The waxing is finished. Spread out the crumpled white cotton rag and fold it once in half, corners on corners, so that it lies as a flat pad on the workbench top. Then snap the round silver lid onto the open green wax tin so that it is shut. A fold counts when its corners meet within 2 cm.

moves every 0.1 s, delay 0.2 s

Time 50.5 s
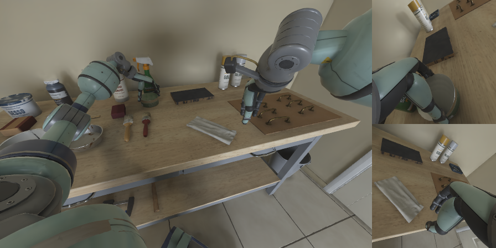C538 R545556330500600500532500595028t515525624i521568625m504568625r488568622e606515261 L452580415502600500419502441096t515511623i521400626m504399625r487404622e409561328

L500522499
L499522499r500503500
L499522499
hold
hold
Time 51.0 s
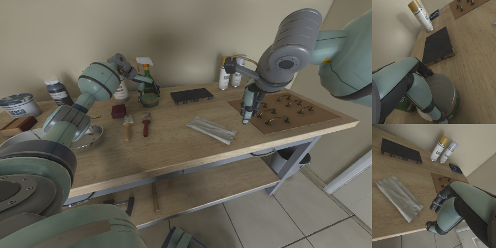C538 R545555331500600500532500595028t515525624i521568625m504568625r488568622e606515261 L452580416502600501419502441096t514511623i521400626m503399625r487404621e409562328

L499510498499500500500i499521503r501502501
L499501498500500500500t501466504i499516503m501511501
L499500498t501490502i500506501m500504500r500501500
Lt500501500i500501500m500501500r500500499
Lt500501500i500499500m499500500
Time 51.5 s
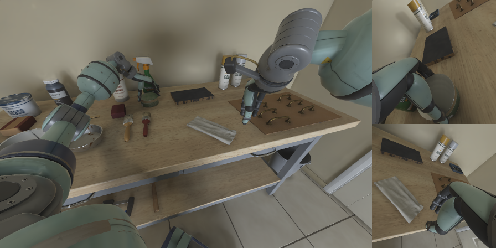C538 R545556330500600500532500595028t515525624i521568625m504568625r488568622e606515260 L452580414501600501419502441096t514510624i521399626m504398625r487403622e409561327

L499500498t500501500m500499500r500499500
hold
Lt500502499i500498499m500497500r500497500
Lt500506497i500493497m500493499r500493500
Lt501507495i500490494m501491497r500488498
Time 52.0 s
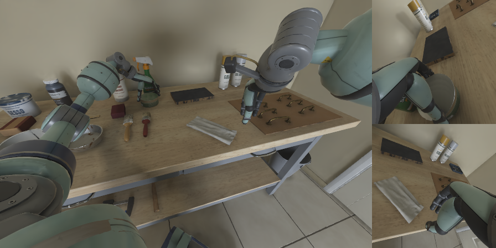C538 R545556330500600500532500595028t515525624i521568625m504568625r488568622e606515260 L452580414502600501419502441096t514514622i521397625m503397625r487402621e408561327

Lt501503498i500493497r500488497
hold
Lt500498501
Lt500499500i500501500
hold
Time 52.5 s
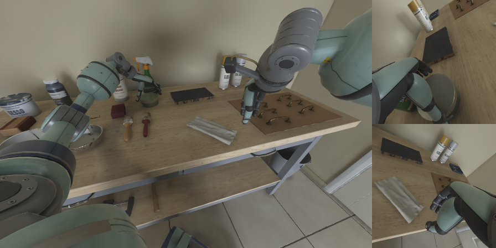C538 R545556330500600500532500595028t515525624i521568625m504568625r488568622e606515260 L452580414502600501419502441096t515518620i521388621m504387622r487388618e408561326

L500498498
L500486498
L500473497
L501464489500498500500
L502462478500497500500
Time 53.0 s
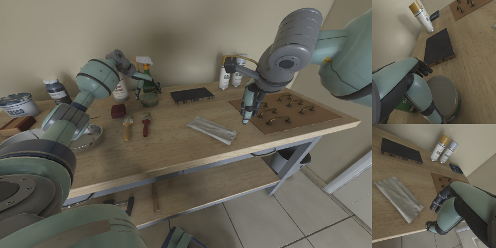C538 R545556330500600500532500595028t515525624i521568625m504568625r488568622e606515260 L452576414502600501419502441096t515518620i521389621m504387622r487387618e409560327

L503465465500494501500
L505472455499491501500e481495489
L505476451499490501500
L505478454499491500500
L503487471499495500500
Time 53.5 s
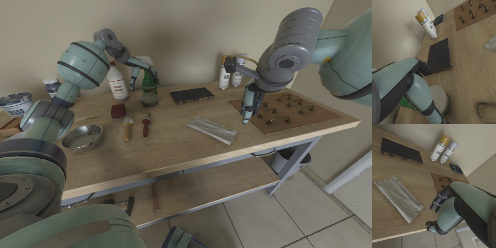C538 R545556330500600500532500595028t515525624i521568625m504568625r488568622e606515260 L454559401500600501425501434096t515518620i521389621m504387622r487387618e401555323

L500496489
hold
hold
hold
hold
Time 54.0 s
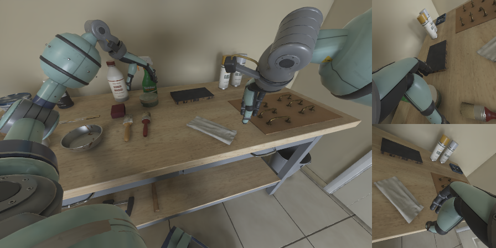C538 R545555330500600500532500595028t515525624i521568625m504568625r488568622e606515260 L455554388499600500431500428096t515518620i521389621m504387622r487387618e395552318

hold
hold
hold
hold
hold
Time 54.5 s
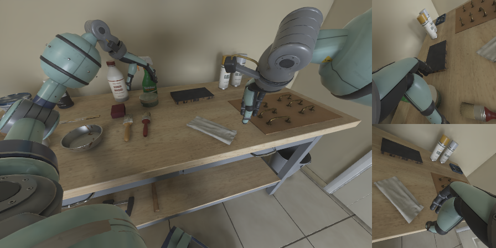C538 R545555330500600500532500595028t515525624i521568625m504568625r488568622e606515260 L455554388499600500431500428096t515518620i521389621m504387622r487387618e395552318

hold
hold
hold
hold
hold
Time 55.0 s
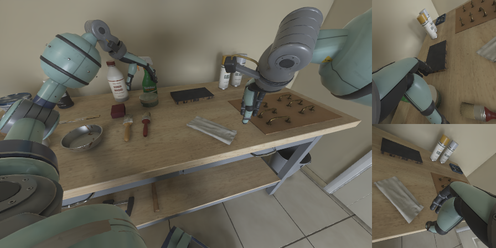C538 R545555330500600500532500595028t515525624i521568625m504568625r488568622e606515260 L455554388499600500431500428096t515518620i521389621m504387622r487387618e395552318

hold
hold
hold
hold
hold
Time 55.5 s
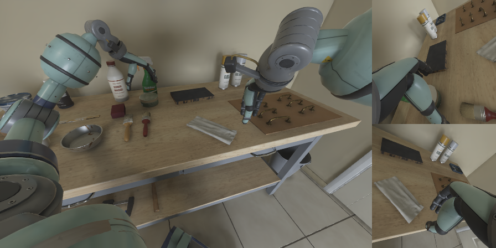C538 R545555330500600500532500595028t515525624i521568625m504568625r488568622e606515260 L455554388499600500431500428096t515518620i521389621m504387622r487387618e395552318

done
